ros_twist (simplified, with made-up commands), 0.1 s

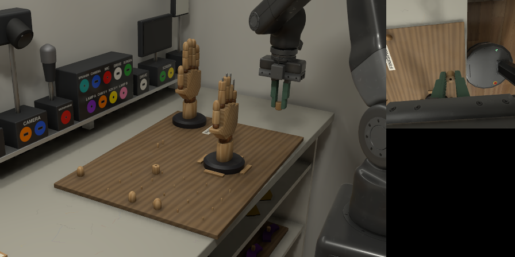R 379 -341 138, 0 -1 -100, -100 6 0, 16. Base. Camera 55 940 585, 38 -85 -38, -91 -42 3

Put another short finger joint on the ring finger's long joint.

twist: {linear: {x: 0.076, y: 0.159, z: 0.165}, angular: {x: 0.00, y: 0.00, z: 0.00}}
gripper: {position: 0.000}
cmd_vel: {linear: {x: 0.000, y: 0.000}, angular: {z: 0.00}}
